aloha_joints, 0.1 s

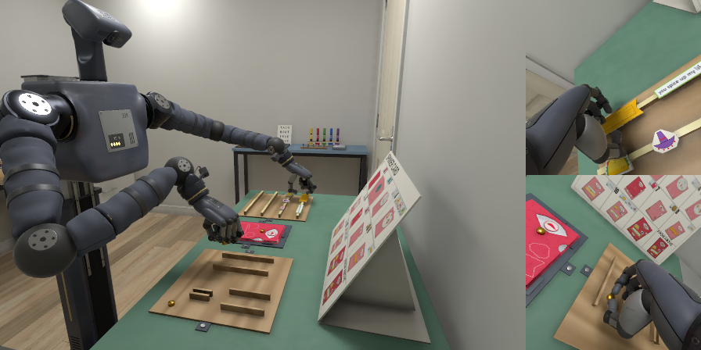R joints 40 29 -62 120 18 -93 63, 472 -67 44, 0 0 -100, 100 7 0, 2, tips 18 34 106, 18 57 108, 7 43 68, -10 41 60, -22 40 54. L joints 37 68 -48 91 55 -47 29, 572 444 28, 2 0 -100, -100 -7 -2, 19, tips 17 -24 106, 17 -71 107, 6 -43 74, -10 -41 66, -22 -39 60. Torso joints 676. Camera 798 -727 412, -31 92 -24, 95 31 -2
[0.648, 1.182, -0.833, 1.586, 0.954, -0.827, 0.508, 0.19, 0.017, -0.024, 0.106, 0.017, -0.071, 0.107, 0.006, -0.043, 0.074, -0.010, -0.041, 0.066, -0.022, -0.039, 0.060, 0.707, 0.512, -1.079, 2.100, 0.308, -1.624, 1.097, 0.02, 0.018, 0.034, 0.106, 0.018, 0.057, 0.108, 0.007, 0.043, 0.068, -0.010, 0.041, 0.060, -0.022, 0.040, 0.054, 0.676]

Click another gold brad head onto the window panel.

[0.648, 1.182, -0.833, 1.586, 0.955, -0.827, 0.507, 0.19, 0.017, -0.024, 0.106, 0.017, -0.071, 0.107, 0.006, -0.043, 0.074, -0.010, -0.041, 0.066, -0.021, -0.039, 0.059, 0.712, 0.351, -1.160, 2.077, 0.220, -1.735, 1.164, 0.00, 0.018, 0.037, 0.105, 0.019, 0.054, 0.106, 0.006, 0.043, 0.068, -0.010, 0.041, 0.060, -0.021, 0.040, 0.055, 0.676]
